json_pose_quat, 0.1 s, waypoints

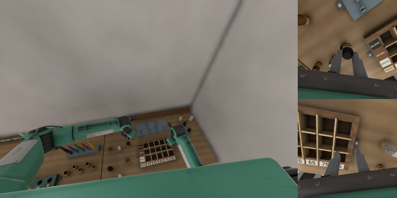R 383 -214 97, -1 0 -100, 43 -90 -1, 34. L 455 104 126, 0 0 -100, -64 -77 -1, 23. Base. Head -6 47. Camera 133 -7 881, 68 -8 -73, -11 -99 0
{"right": {"position": [0.383, -0.214, 0.097], "rotation": [0.003, -0.976, -0.218, 0.003], "gripper": 0.034}, "left": {"position": [0.455, 0.104, 0.126], "rotation": [0.003, -0.940, 0.340, -0.001], "gripper": 0.023}, "base": [0.000, 0.000, 0.000], "head": [-0.111, 0.820]}

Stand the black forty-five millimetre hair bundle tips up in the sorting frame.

{"right": {"position": [0.403, -0.322, 0.097], "rotation": [0.003, -0.915, -0.404, 0.000], "gripper": 0.042}, "left": {"position": [0.413, -0.006, 0.113], "rotation": [0.000, -0.940, 0.340, -0.001], "gripper": 0.000}, "head": [-0.118, 0.821]}
